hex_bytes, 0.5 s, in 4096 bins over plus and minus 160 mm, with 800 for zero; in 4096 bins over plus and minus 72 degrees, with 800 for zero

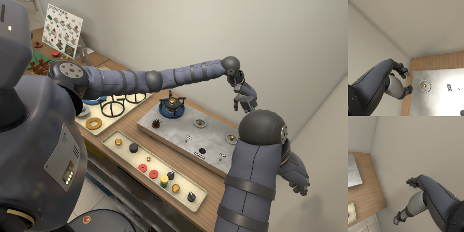R 271 439 242, 0 100 0, 100 0 6, 96, tips 15 -12 123, 21 106 124, 4 106 125, -13 107 122, -28 104 102. L 350 587 656, 0 100 0, -100 0 3, 27, tips 15 -26 124, 23 -68 125, 6 -68 125, -10 -40 66, -21 -39 59. Base. Camera 871, 6 71 70, 100 -9 0

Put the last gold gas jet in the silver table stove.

8008008008008008000008008008008008008008008008008008008008008008009DDDD6A2B8007FCA28B66800800800800800800800800800800800800800800800800800800
